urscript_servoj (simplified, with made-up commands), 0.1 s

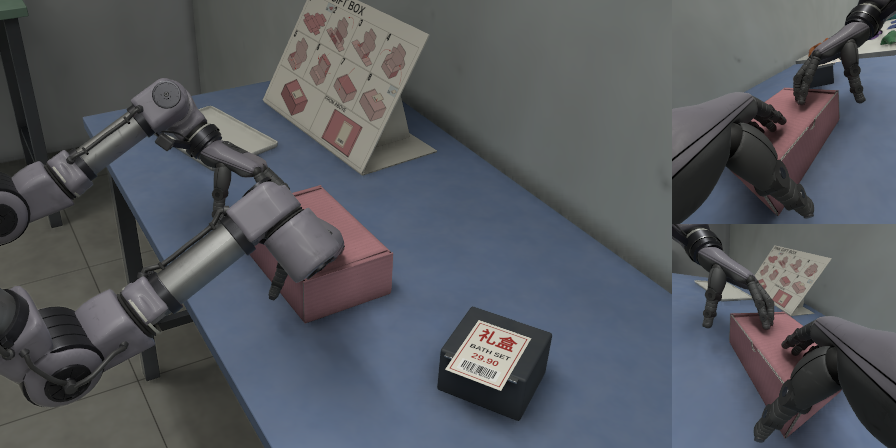R joints 23 -7 93 37 -83 -23, 573 -66 85, -6 44 -90, 78 58 23, 96, tips 16 -11 123, 26 104 125, 5 105 125, -16 107 121, -39 101 104. L joints 24 -4 92 41 -84 -24, 575 81 84, -8 -43 -90, -76 60 -23, 96, tips 15 11 123, 26 -104 125, 5 -104 125, -16 -108 121, -39 -101 104. Torso joints 419. Base. Camera 120 -956 802, 43 72 -54, 86 -51 0
right: servoj([0.4042, -0.1278, 1.6284, 0.6501, -1.4566, -0.4034])
right: rq_move(0)
right: set_thumb([0.016, -0.011, 0.123])
right: set_index([0.026, 0.104, 0.125])
right: set_middle([0.005, 0.105, 0.125])
right: set_ring([-0.016, 0.107, 0.121])
right: set_little([-0.039, 0.101, 0.104])
left: servoj([0.4239, -0.0771, 1.6021, 0.7195, -1.4702, -0.4263])
left: rq_move(0)
left: set_thumb([0.015, 0.011, 0.123])
left: set_index([0.026, -0.104, 0.125])
left: set_middle([0.005, -0.104, 0.125])
left: set_ring([-0.016, -0.108, 0.121])
left: set_little([-0.039, -0.101, 0.104])
set_torso([0.419])
set_base([0.000, 0.000, 0.0000])

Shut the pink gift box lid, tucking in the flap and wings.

right: servoj([0.4094, -0.1309, 1.6208, 0.6413, -1.4698, -0.3925])
right: set_thumb([0.015, -0.007, 0.124])
right: set_index([0.026, 0.100, 0.126])
right: set_middle([0.005, 0.103, 0.125])
right: set_ring([-0.016, 0.102, 0.122])
right: set_little([-0.039, 0.100, 0.104])
left: servoj([0.4285, -0.0807, 1.5989, 0.7097, -1.4862, -0.4143])
left: set_thumb([0.015, 0.010, 0.124])
left: set_index([0.026, -0.103, 0.125])
left: set_ring([-0.015, -0.102, 0.123])
set_base([0.000, 0.000, -0.0001])
